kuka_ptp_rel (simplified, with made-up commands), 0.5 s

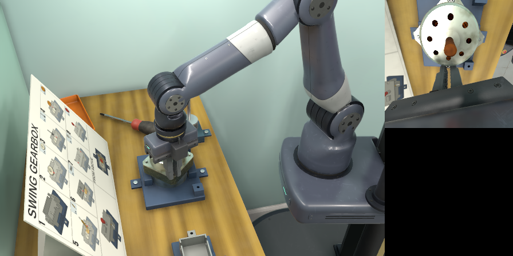R joints -24 29 82 0 69 82, 474 183 84, 0 -1 -100, -84 -54 1, 9. Torso joints 419. Base. Camera 417 885 791, 1 -77 -63, -100 0 -1

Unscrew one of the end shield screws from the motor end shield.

PTP_REL {A1 0.01, A2 0.48, A3 -0.67, A4 0.06, A5 0.27, A6 31.26}
GRIP(13.3)
